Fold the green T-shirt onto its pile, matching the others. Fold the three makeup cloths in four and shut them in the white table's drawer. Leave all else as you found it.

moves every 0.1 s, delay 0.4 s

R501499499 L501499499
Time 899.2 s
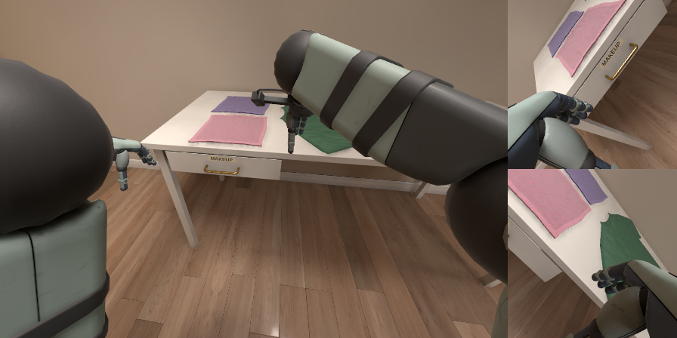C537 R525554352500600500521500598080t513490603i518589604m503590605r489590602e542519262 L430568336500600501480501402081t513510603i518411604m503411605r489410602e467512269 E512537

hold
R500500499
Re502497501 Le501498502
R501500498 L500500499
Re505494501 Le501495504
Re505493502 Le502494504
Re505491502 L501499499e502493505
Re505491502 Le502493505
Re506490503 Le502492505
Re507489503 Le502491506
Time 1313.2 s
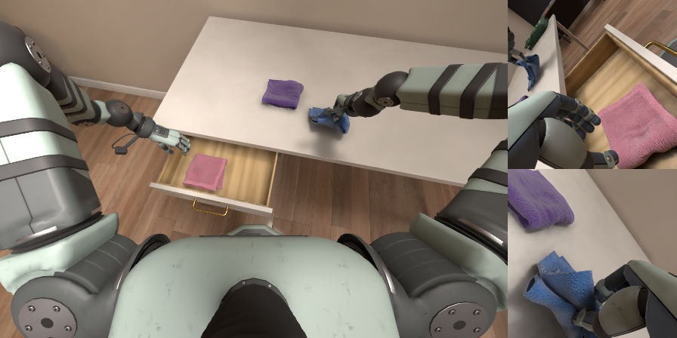C566 R573628359501600503516496599003t512526605i518541605m504543606r490536601e599537287 L434637327500600500400500503035t513484604i517437605m504437605r490437602e423534299 E500566

R494467508 L494497500
R489468506 L493497500
R485473504499498500500 L493497500
R483484500500491500500 L495497501
R481496495500485500500 L497498500
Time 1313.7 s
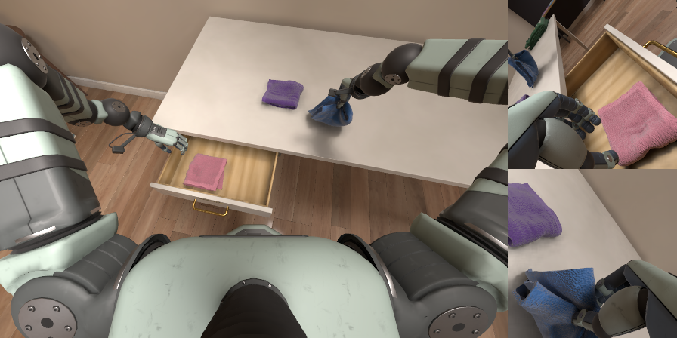C566 R572612365500600500516499599003t512526605i518541605m504543606r490536600e596530286 L431636328500600500400500503035t513484604i517437605m504437605r490437602e421534298 E500566

R476500490500484500500 L499498499
R472500485500484501500 L499498499
R469499483500485501500 L498499500
R469499483500486500500 L497499499
R469499483500487500500 L498499499
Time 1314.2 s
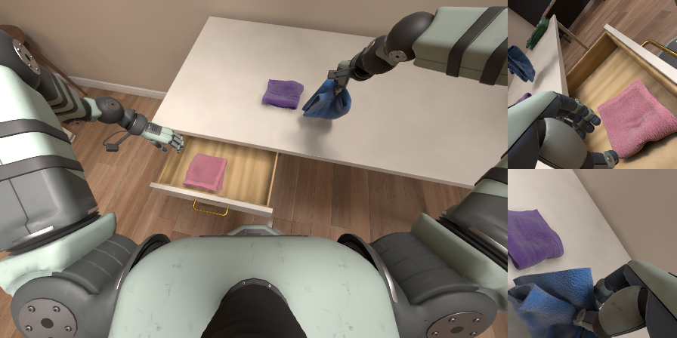C566 R563605365501600500501500600003t512526605i518541605m504543606r490536600e593527285 L429635328500600500400500503035t513484604i517437605m504437605r490437602e420534298 E500566

R469499482500487500500t504537481m500488493 L498499500
R470499482500487500500 L499499500
R471500483500487501500e496501504 L499499499
R470500482501486501500e498503504 L498498499
R471501481502486502500
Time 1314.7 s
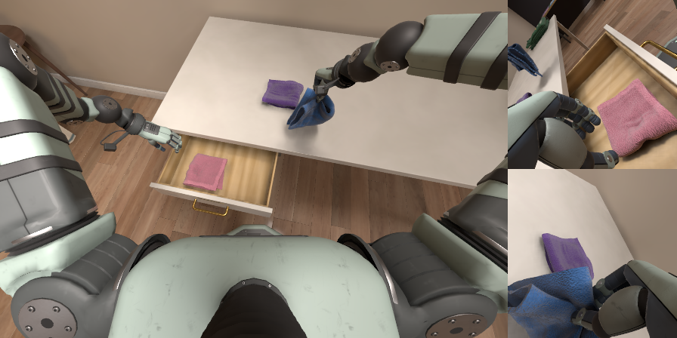C566 R546605357500600500474500596003t513526605i518541605m504542606r490535600e592524284 L427634329500600500400500503035t513484604i517437605m504437605r490437602e419535297 E500566

R471500481503486503500 L499498500
R471501481503487503500 L499499499
R471502480502487502500 L499499499
R472502480502487502500 L498499499
R472502481502487502500 L498499499
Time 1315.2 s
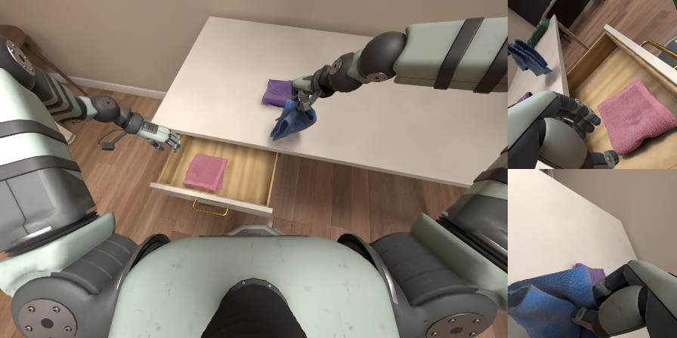C566 R530606347498600502450498587003t514526605i519542605m505542606r490535600e591525285 L427634329500600500400500503035t513484604i517437605m504437605r490437602e418534297 E500566

R472503481502487502500 L499499499
R472503481502487502500 L499498500
R472503481503487503500 L498498500
R471504482503486503500
R471505483503486503500 L499499499
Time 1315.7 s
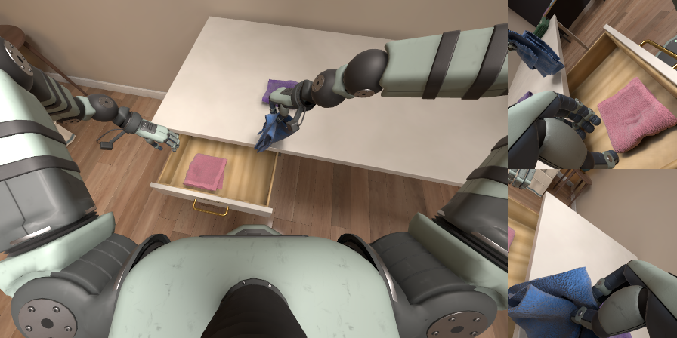C566 R514607337494600505430492571003t515527605i519542606m505542606r490535600e587525288 L426634329500600500400500503035t513484604i517437605m504437605r490437602e418535297 E500566

R471506484502487504500e489512515 L498499499
R471508484502490505500e489515516 L498498499
R471509485502491506500 L499498500
R472511485502491506500 L499498500
R473512486502491506500 L499498499
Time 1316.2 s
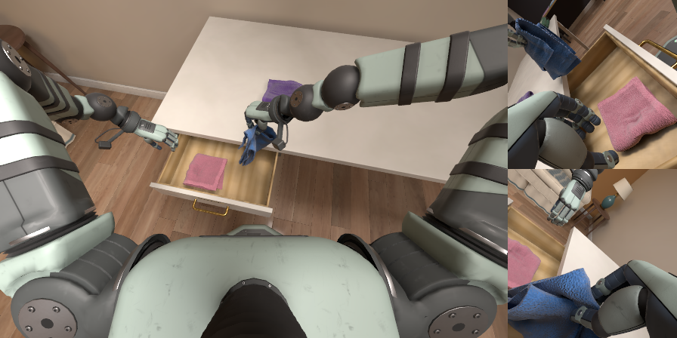C566 R497610328487599508415485551003t515527605i519542606m505542606r490535600e581528294 L425633329500600500400500503035t513484604i517437605m504437605r490437602e417535297 E500566

R474514488502490506500 L498498499
R475515489503488507500 L498498499
R477518491503488507500 L498498500
R483523496503492507500t501536482 L496497500
R488526500502496506500 L495497500
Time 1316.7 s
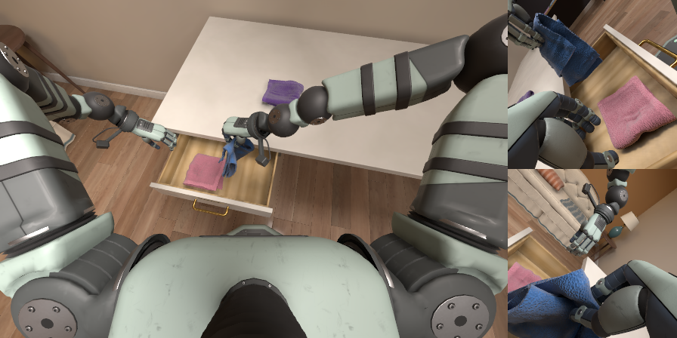C566 R481616321476597508410475534003t516527605i519543606m505542606r490535600e573537303 L423633330500600500400500503035t513484604i517437605m504437605r490437602e416535296 E500566

R493523501501498505500 L495497500
R497517500501499504500 L497497500
R500508499 L499498499
hold
R501499499
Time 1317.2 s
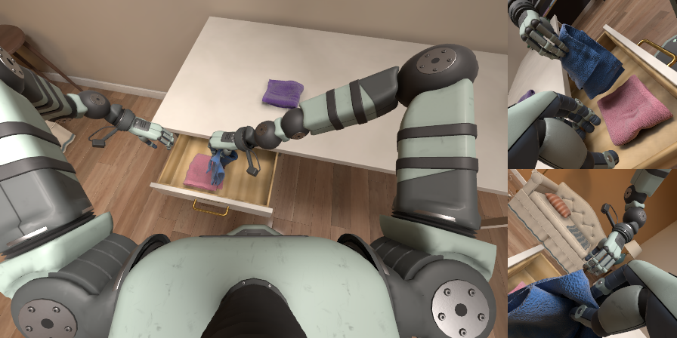C566 R470628318464593507409463519002t517528605i519544606m505543606r490535600e568553309 L421632330500600500400500503035t513484604i517437605m504437605r490437602e415535295 E500566

hold
hold
hold
R502499499
L502498499
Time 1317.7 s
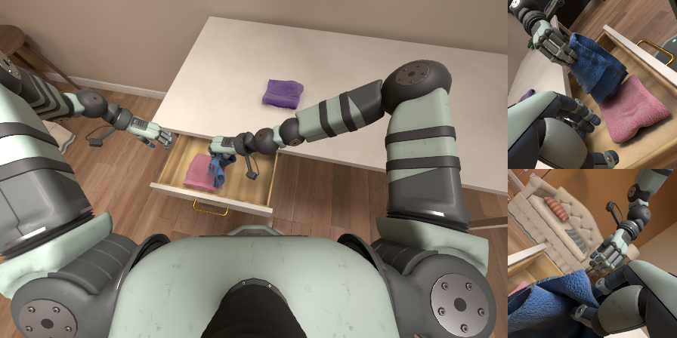C566 R470631319462592508410461519002t517528605i519544606m505543606r490535600e568556310 L420631330500600500400500503035t513484604i517437605m504437605r490437602e414535295 E500566

hold
hold
hold
hold
hold
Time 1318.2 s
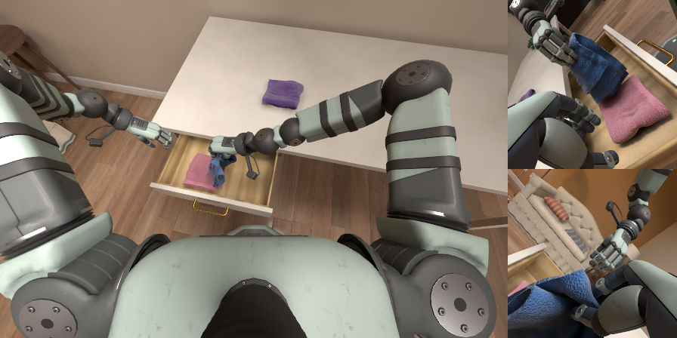C566 R470631319462592508410461519002t517528605i519544606m505543606r490535600e568556310 L420631330500600500400500503035t513484604i517437605m504437605r490437602e414535295 E500566

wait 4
R501498499
R501492499500501499500
R502484499500502498500
R503476498499503497500e503480495
R505470498499505496500
R507468498499506496500
R509470498499506495500
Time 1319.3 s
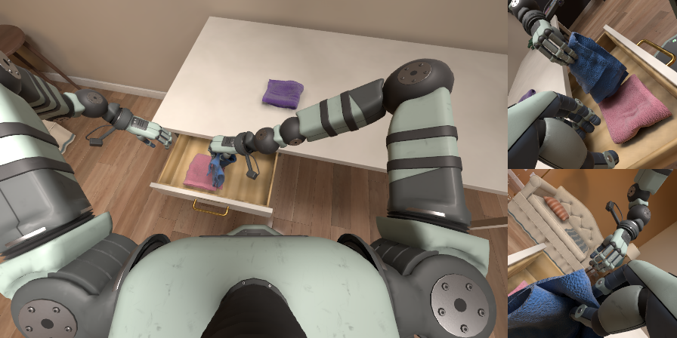C566 R470629319463593508410462520002t517528605i519544606m505543606r490535600e568552309 L420631330500600500400500503035t513484604i517437605m504437605r490437602e414535295 E500566

R512475499498510495500
R514481500497514495500
R519484503497516495500
R523485505497516495500
R526485506497516496500
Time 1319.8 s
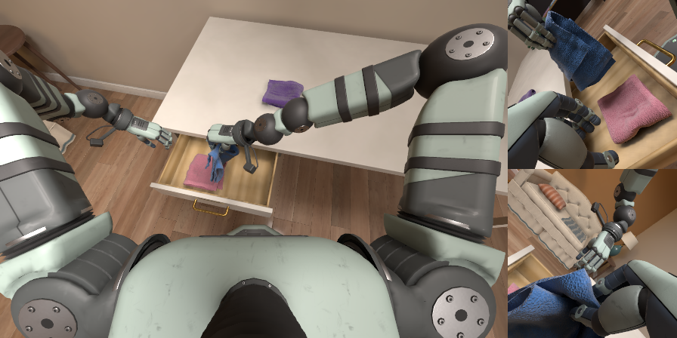C566 R474614318471595510410470530002t516528605i519544606m505543606r490535600e570536303 L420632330500600500400500503035t513484604i517437605m504437605r490437602e414535295 E500566

R528487507497516496500
R530490508497516495500
R531493509497516495500
R530495510497516496500
R531497511497515497500e509496491
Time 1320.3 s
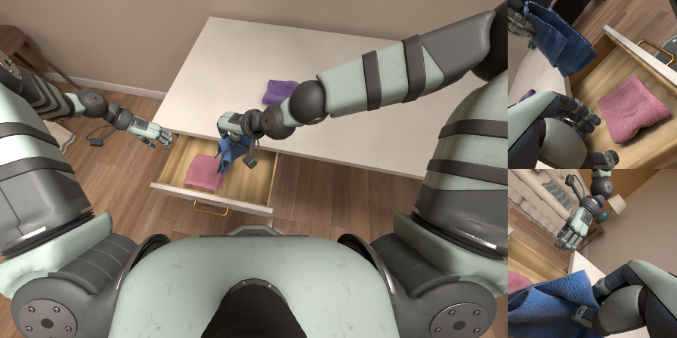C566 R485606321483598511421480558003t515528605i519543606m505543606r490535600e572523294 L420632330500600500400500503035t513484604i517437605m504437605r490437602e414535295 E500566

R530498513497515498500e511499493
R531498514497514498500t503536481e509499494
R530498514497513498500e509499495
R529499514497513498500e508501496
R529499516497513498500
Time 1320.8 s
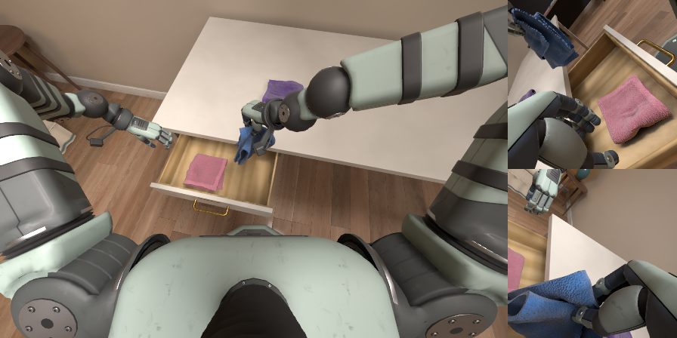C566 R502603327492599509440489579003t514527605i519543606m505543606r490535600e577517287 L420631331500600500400500503035t513484604i517437605m504437605r490437602e414535295 E500566

R529499516497512498500
R530499516497511498500
R528499515498511498500
R523499513499509499500
R517499509499506499500
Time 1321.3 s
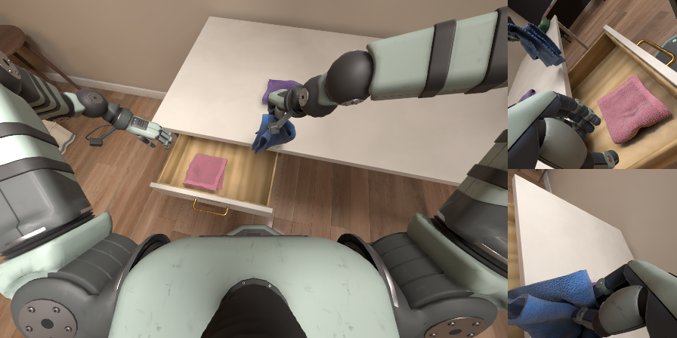C566 R518602336497600504462496592003t513527605i519542606m505543606r490535600e581517284 L420631330500600500400500503035t513484604i517437605m504437605r490437602e414535295 E500566

R508499504499503499500
hold
hold
hold
hold
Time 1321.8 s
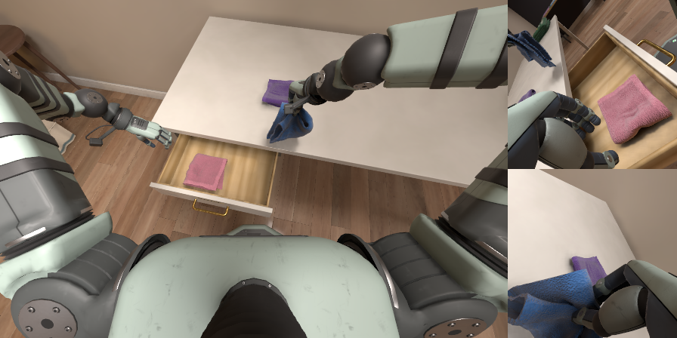C566 R530602343500600500477500597002t512527605i519542605m505543606r490535600e584518283 L420631330500600500400500503035t513484604i517437605m504437605r490437602e414535295 E500566

hold
hold
hold
B501497498
B503487492
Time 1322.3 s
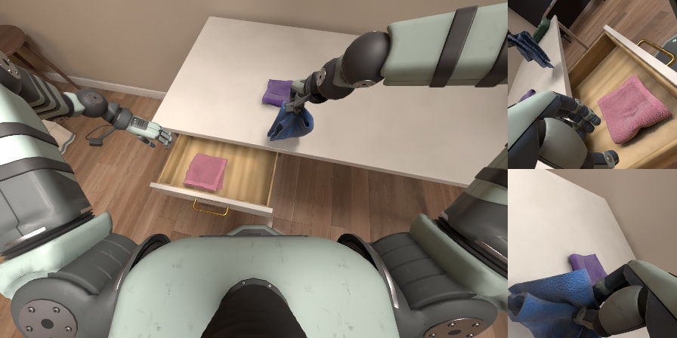C566 R530602343501600500477500597002t512527605i519542605m505543606r490535600e583518283 L420631330500600500400500503035t513484604i517437605m504437605r490437602e414535295 E500566

R503500499500500501500 B505473484
B508460476
B510450470
B511443466
B510442465
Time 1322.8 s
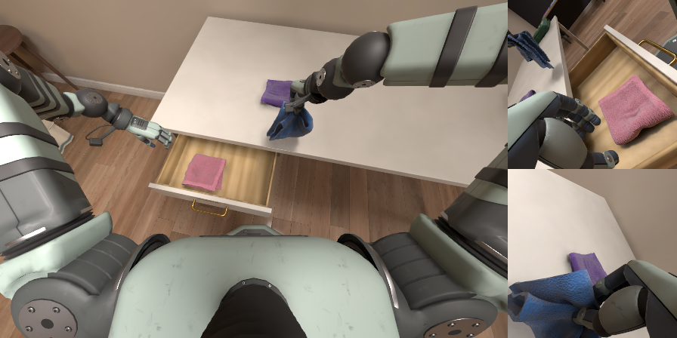C566 R531602343501600500477500597002t512527605i519542605m505543606r490535600e589518283 L421632331501600500400501503035t513484604i517437605m504437605r490437602e420535297 E500566

B510443465
B509450469
B508458474
B506469481
B504483489
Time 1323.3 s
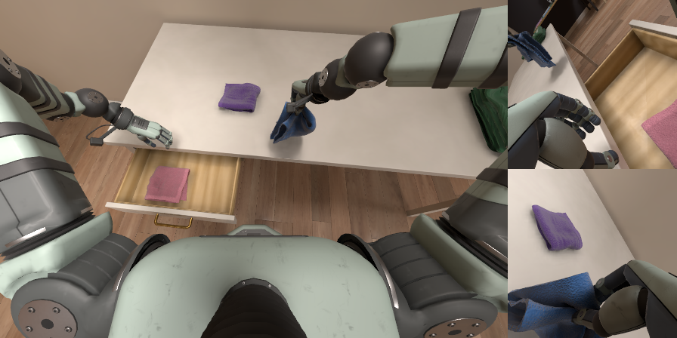C566 R530602343500600500477500597002t512527605i519542605m505543606r490536600e587518282 L420631330500600500400500503035t513484604i517437605m504437605r490437602e418535296 E500566

hold
hold
hold
hold
hold
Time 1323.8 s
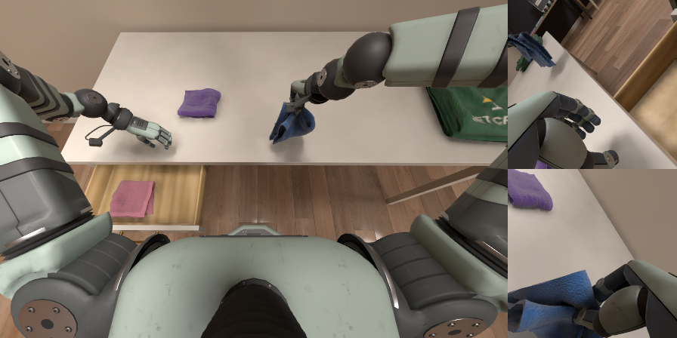C566 R529602343499600500477500597002t512527605i519542605m505543606r490536600e581518283 L419631330499600500400499503035t513484604i517437605m504437605r490437602e412535295 E500566

hold
hold
hold
hold
hold
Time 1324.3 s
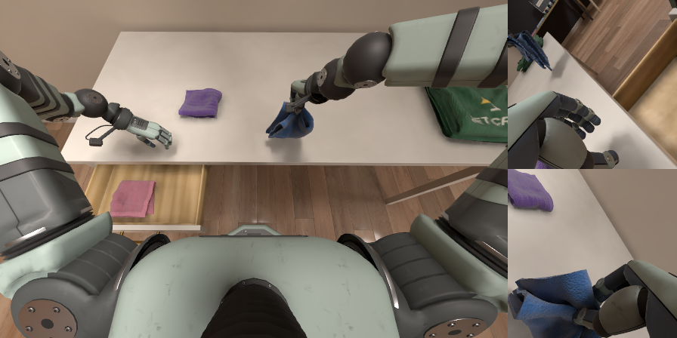C566 R530602343500600500477500597002t512527605i519542605m505543606r490536600e584518283 L420631330500600500400500503035t513484604i517437605m504437605r490437602e414535295 E500566

hold
hold
hold
hold
hold
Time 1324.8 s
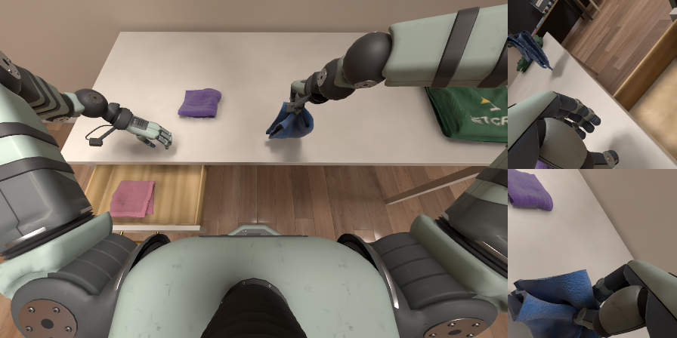C566 R530602343500600500477500597002t512527605i519542605m505543606r490536600e584518283 L420631330500600500400500503035t513484604i517437605m504437605r490437602e414535295 E500566

hold
hold
hold
hold
hold
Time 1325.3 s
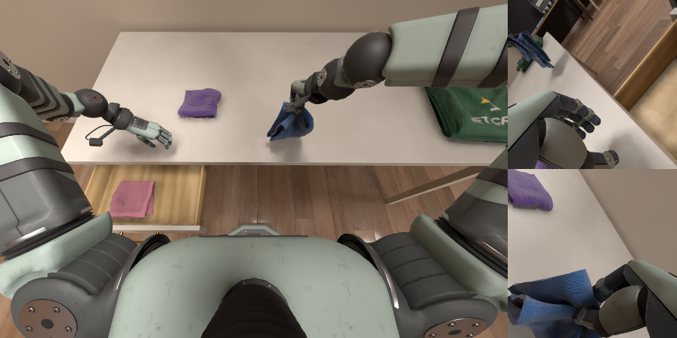C566 R530602343500600500477500597002t512527605i519542605m505543606r490536600e584518283 L420631330500600500400500503035t513484604i517437605m504437605r490437602e414535295 E500566

hold
hold
hold
hold
hold
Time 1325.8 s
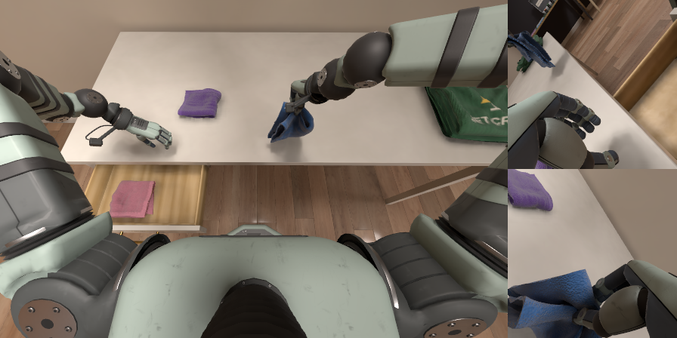C566 R530602343500600500477500597002t512527605i519542605m505543606r490536600e584518283 L420631330500600500400500503035t513484604i517437605m504437605r490437602e414535295 E500566

hold
hold
hold
hold
hold
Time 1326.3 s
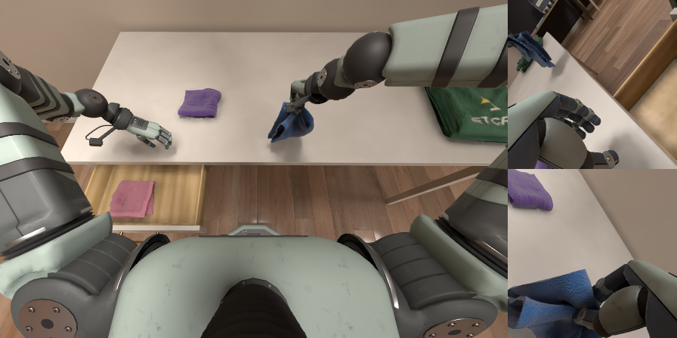C566 R530602343500600500477500597002t512527605i519542605m505543606r490536600e584518283 L420631330500600500400500503035t513484604i517437605m504437605r490437602e414535295 E500566

hold
hold
hold
hold
hold
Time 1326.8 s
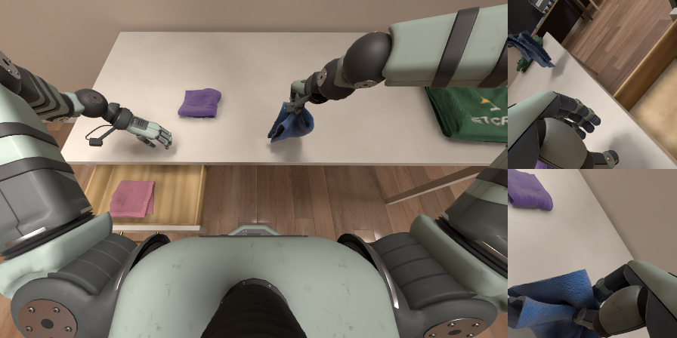C566 R530602343500600500477500597002t512527605i519542605m505543606r490536600e584518283 L420631330500600500400500503035t513484604i517437605m504437605r490437602e414535295 E500566

hold
hold
hold
R497500504500501500500
R493500509
